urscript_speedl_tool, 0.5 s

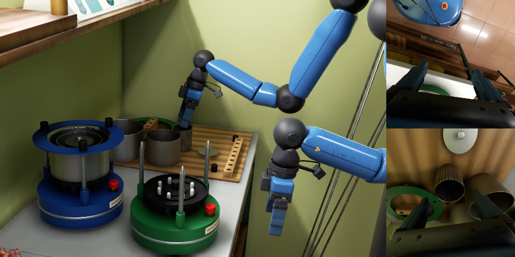R -5 595 1630, -27 96 -2, 8 0 -100, 89. L 226 619 1022, -6 100 0, -8 0 -100, 94. Base. Camera 719, 2 36 93, 100 -5 0

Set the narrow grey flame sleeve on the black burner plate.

speedl(in_tool([0.006, -0.002, 0.026, 0.00, 0.00, 0.00]), a=5) # right
rq_move(12) # right
speedl(in_tool([0.000, 0.000, 0.000, 0.00, 0.00, 0.00]), a=5) # left
rq_move(0) # left
set_base([0.000, 0.000, 0.000])
